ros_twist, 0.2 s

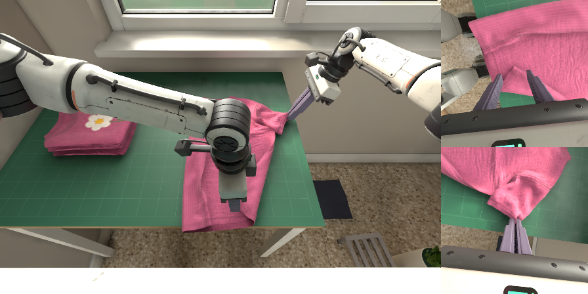R 626 -240 787, -1 34 -94, 100 1 0, 3. L 337 -35 809, 0 -9 -100, 100 1 0, 58. Base. Head 0 55. Camera 142 0 1293, 57 0 -82, 0 -100 0

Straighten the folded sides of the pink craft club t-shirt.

right_twist: {linear: {x: 0.000, y: 0.000, z: 0.000}, angular: {x: 0.00, y: 0.00, z: 0.00}}
right_gripper: {position: 0.005}
left_twist: {linear: {x: 0.000, y: 0.000, z: -0.044}, angular: {x: 0.00, y: 0.00, z: 0.00}}
left_gripper: {position: 0.058}
cmd_vel: {linear: {x: 0.000, y: 0.000}, angular: {z: 0.00}}
head: {pan: 0.00, tilt: 0.00}
